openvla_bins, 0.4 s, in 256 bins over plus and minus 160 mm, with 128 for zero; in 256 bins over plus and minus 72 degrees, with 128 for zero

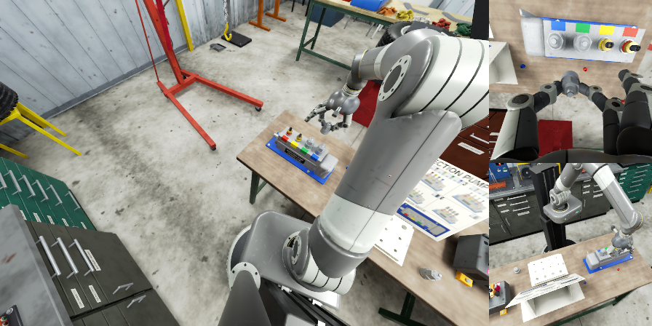R 396 -181 766, 0 48 88, -77 -56 31, 24, tips 0 -25 175, 30 95 176, 0 22 177, -30 95 176. Base. Camera 819, 0 -49 -87

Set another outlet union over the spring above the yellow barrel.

103 120 115 128 103 83 16 128 128 128 128 128 128 128 128 128 128 128 128 128 128 128
